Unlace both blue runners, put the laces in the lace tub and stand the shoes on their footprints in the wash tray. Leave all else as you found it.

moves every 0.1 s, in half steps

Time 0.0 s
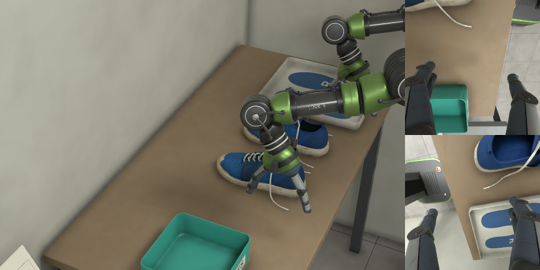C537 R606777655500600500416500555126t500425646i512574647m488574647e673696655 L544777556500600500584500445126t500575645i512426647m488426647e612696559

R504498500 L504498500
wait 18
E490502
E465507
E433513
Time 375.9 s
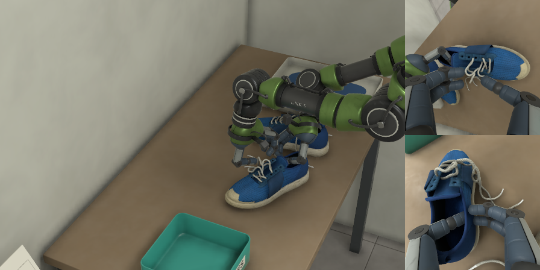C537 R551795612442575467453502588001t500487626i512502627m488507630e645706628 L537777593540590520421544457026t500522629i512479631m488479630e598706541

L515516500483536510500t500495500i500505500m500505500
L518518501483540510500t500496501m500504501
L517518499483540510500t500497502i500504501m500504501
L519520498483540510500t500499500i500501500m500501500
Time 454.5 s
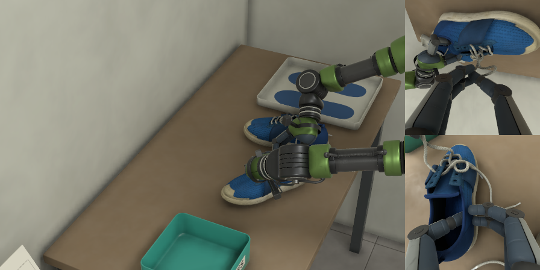C537 R551796611442575468453502589001t500486627i512502627m488506629e645706628 L536774587505552585406531487000t500501644i512496649m488498646e629711522

hold
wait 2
L503498503
hold
hold
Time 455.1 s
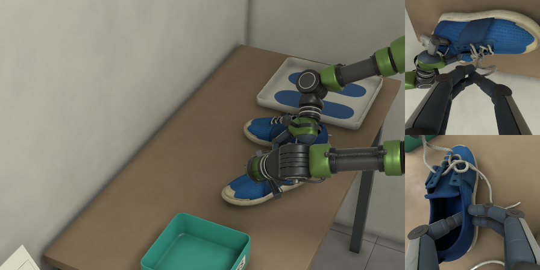C537 R551796611443576468453502588001t500486627i512502627m488506629e645706628 L536774587505552585406531487000t500501644i512496649m488498646e629711522

hold
hold
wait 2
L501500506498500501500
L501498513496500500500
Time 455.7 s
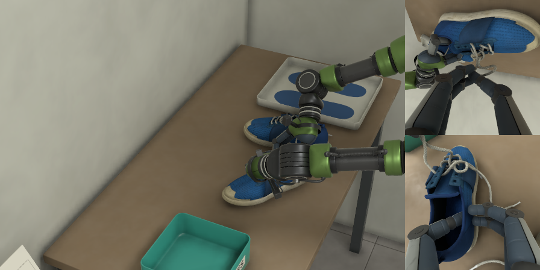C537 R551796611443576468453502588001t500486627i512502627m488506629e645706628 L537774587505552585406531487000t500501644i512496649m488498646e629711522

L500498520494500501500
L501496526493500499500
L502498530491500500500
L501500532491498500500
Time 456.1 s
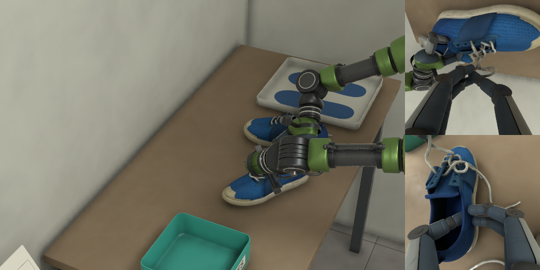C537 R551796611443576468453502588001t500486627i512502627m488506629e645706628 L536774591505555583406531486000t500501644i512496649m488498646e628711521

L503502531491498500500
L503502531491498500500
L503504531490500498500
L505504531490500498500
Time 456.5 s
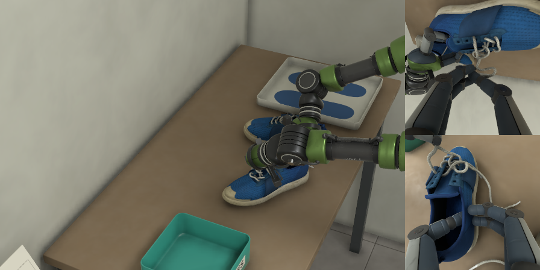C537 R552796611443576468453502588001t500485627i512502627m488506629e645706628 L537775596505559580406530483000t500501644i512496649m488498646e626711522

L504504523
hold
hold
hold
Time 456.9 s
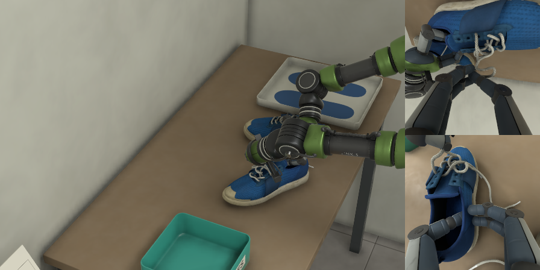C537 R552796611443576468453502588001t500485627i512502627m488506629e645706628 L537775599506562578406531483000t500501644i512496649m488498646e625711522

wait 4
L502502499
hold
hold
hold
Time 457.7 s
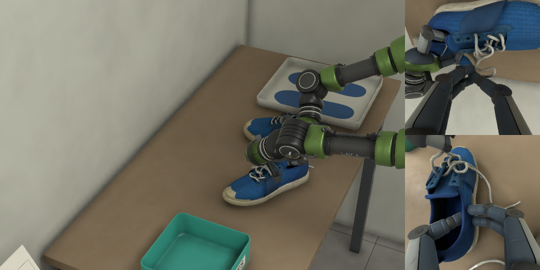C537 R552796611443576468453502588001t500485627i512501627m488506629e645706628 L537776599506562578406531483000t500501644i512496649m488498646e625711522

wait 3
L503498501
L503496503
L507494506
L507494506
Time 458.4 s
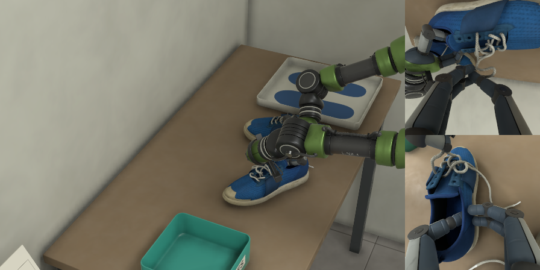C537 R552796611443576468453502588001t500485627i512501627m488506629e645706628 L538775599506562578406530483000t500501644i512496649m488498646e625711522

L507494506
L507496506
L508496507
L508496507
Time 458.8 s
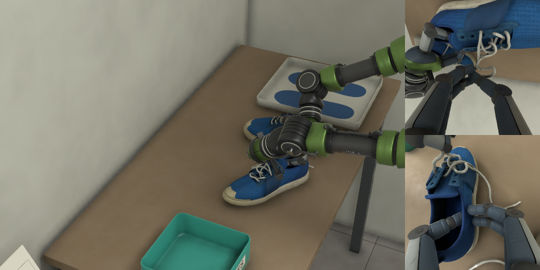C537 R552796611443576468453502588001t500485627i512501627m488506629e645706628 L539775600506562578406530483000t500501644i512496649m488498646e626711522

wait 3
L502498499
hold
hold
L501498502
L500496504
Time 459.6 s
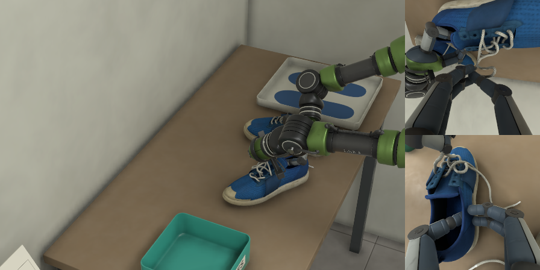C537 R552796612443576468453502588001t500485627i512501627m488506629e645706628 L539774600506562578406531483000t500501644i512496649m488498646e626711521

L501496506
L500496509
L500496509
L500494509
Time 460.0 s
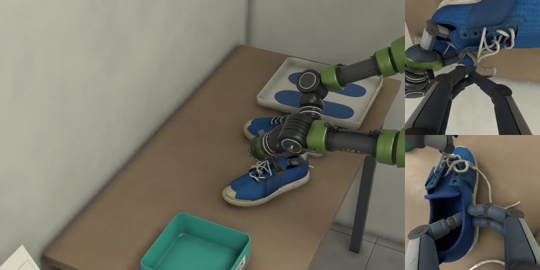C537 R552796612442575468453501588000t500486627i512502626m488506628e645706628 L539774601506562578406531483000t500501644i512496649m488498646e626711522

hold
hold
hold
hold
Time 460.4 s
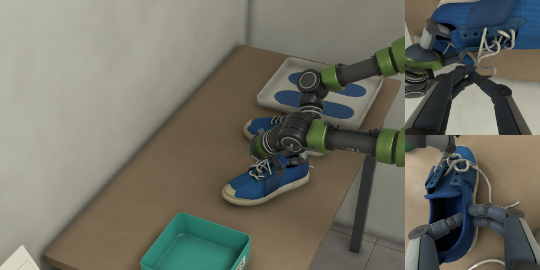C537 R552796612442575469453501588000t500487626i512502626m488506628e645706628 L539774602506562578406531483000t500501644i512496649m488498646e626711522

L504500498
L506504495499504503500
L514504492497508503500
L519502489495516504500
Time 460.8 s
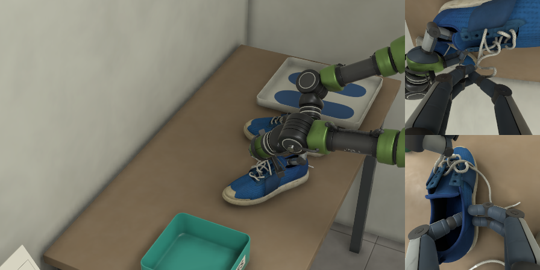C537 R551796612443576468453502588000t500486627i512502626m488506628e645706628 L540774601507563578406529485000t500501644i512496649m488498646e626711521

L526498490494522505500
L529494491492526506500
L532494492490528507500
L533496490490530507500
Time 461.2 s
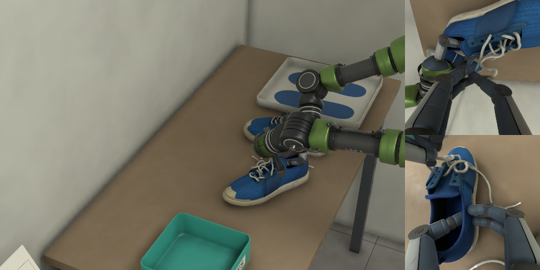C537 R552796611443576468453502588001t500486627i512502627m488506628e645706628 L545774600515567573403526497000t500501644i512496649m488498646e627711521

L532496488490530507500
L532498488490528507500
L525498491494522505500
L516496497
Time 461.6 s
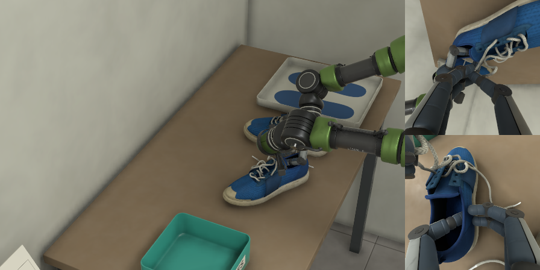C537 R552796612443575468453502588001t500486627i512502627m488506629e645706628 L549773598523571567403523509000t500501644i512496649m488498646e628711520

L509494500
L505494502
L503492503
L503492503
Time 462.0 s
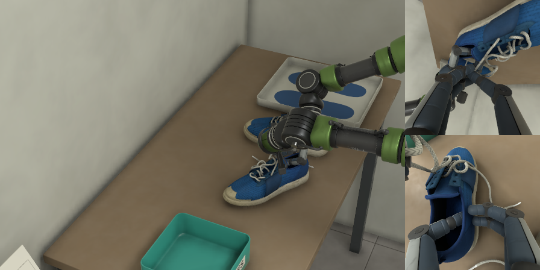C537 R552796612443575468453502588001t500486627i512502627m488506629e645706628 L550773598524571566403522511000t500501644i512496649m488498646e629711520

L504492505
L504492505
hold
hold
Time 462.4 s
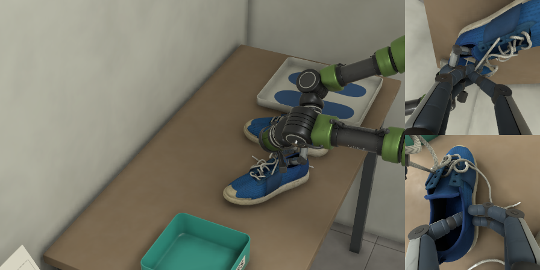C537 R552796612443575467452502588001t500486627i512502626m488506629e645706628 L551772598524571566403522511000t500501644i512497648m488498646e629711520

hold
hold
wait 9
R503518497 L498500496500498500500
R503520497 L496504491502496499500
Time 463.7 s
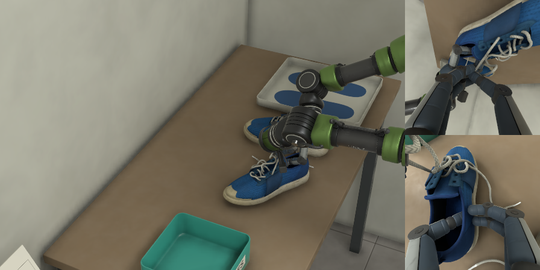C537 R552796612443575467453503588001t500486627i512502626m488506629e645706628 L551772598524571566403522511000t500501644i512497648m488499646e629711520

L494504483504494498500
L494504476506492499500
L494500472508490499500
L494496468510488498500
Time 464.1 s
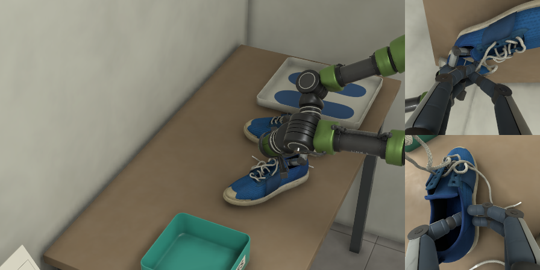C537 R552796611443575467453502588001t500485627i512501626m488506628e644706628 L550772595522569569403523508000t500501644i512497648m488499646e631711520

L493494466511486495500
L494496463511486495500
L493498464509486496500
L493502464509486496500
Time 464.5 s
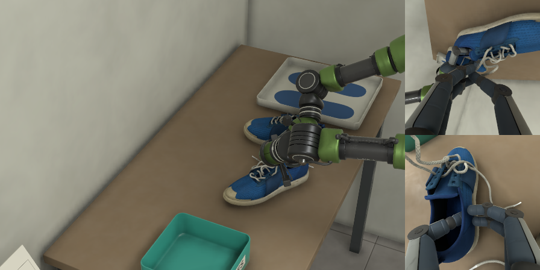C537 R552796611443575467453502588001t500485627i512501626m488506628e644706628 L548771589517564575403525501000t500501644i512497648m488499646e634710519

L490504463509486496500
L490506463509486496500
L489506466509486496500
L489510466509486496500
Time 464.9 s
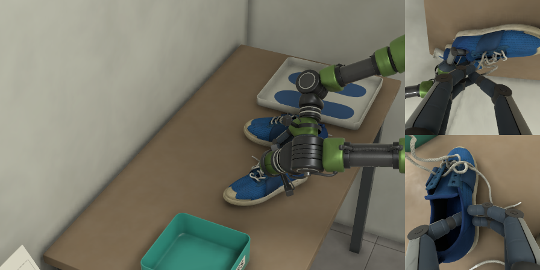C537 R552796611443575467453502588001t500485627i512501626m488506628e644706628 L547772583513559580404527495000t500501644i512497648m488499646e636710520

L488514468511486495500
L488518468512486497500
L489520470512484497500
L489518470510484498500
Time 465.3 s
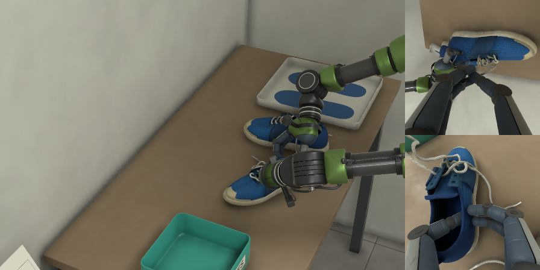C537 R552796611443575467453502588001t500485627i512501626m488506628e644706628 L544775578507554584405530489000t500501644i512497648m488499646e637710521

L494512476507488497500
L495504485
L498498490
L499494492500500500500
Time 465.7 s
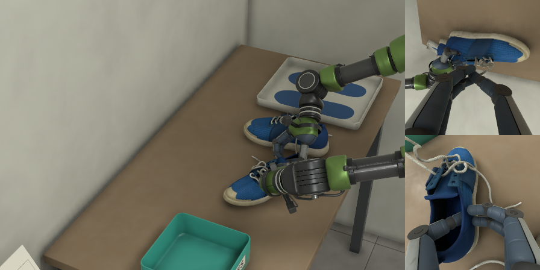C537 R552796611443575467453502588001t500485627i512501626m488506628e644706628 L544776576504551586406531486000t500501644i512497648m488499646e637710521

L499492492
L500490491
L500490491
L500490489
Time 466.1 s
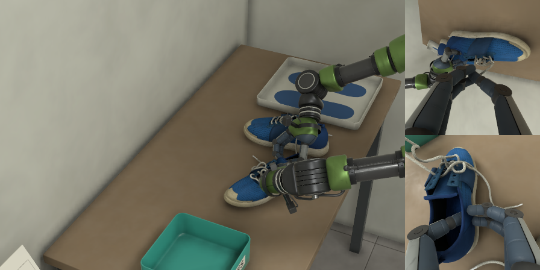C537 R552796611443575467452503588001t500485627i512500626m488506628e644706628 L544775575505551586406531486000t500501644i512497648m488499646e638710521

L500488489
L499488487
L499486487
L497486488
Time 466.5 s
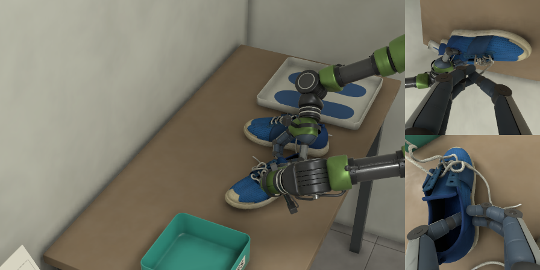C537 R551796611443575466452503588000t500485627i512499626m488505629e644706628 L544775574505551586406532486000t500501644i512497648m488499646e638710522

hold
hold
hold
hold
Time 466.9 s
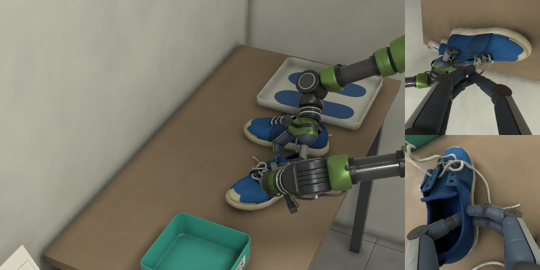C537 R551796611442575467452502588000t500485627i512499625m488505628e644706628 L544774574505551586406532486000t500501644i512497648m488499646e638710522

hold
hold
L497498497
L496502502497500499500
L495508509497498499500
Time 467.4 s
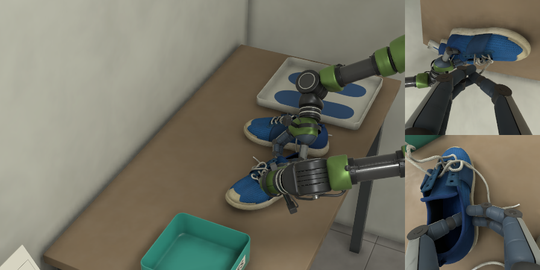C537 R551796611442575467452502588000t500485627i512499626m488505628e644706628 L544774574505551586406531486000t500501644i512498648m488499646e638710522

L495512513497498497500
L490514516491494495500
L483512512488490492500
L477512508482486489500
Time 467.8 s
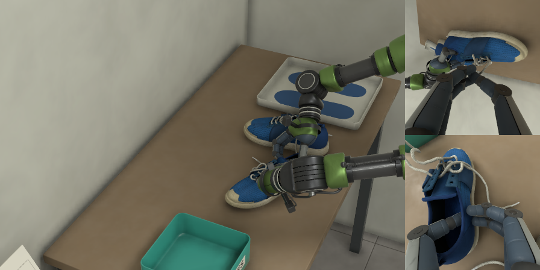C537 R551796611443575467453503588000t500485627i512500626m488505628e644706628 L542776576504555584407533482000t500501644i512498648m488499646e636710521

L472510506479484488500
L469510505476482487500
L469510505476482487500
L470512507476482485500
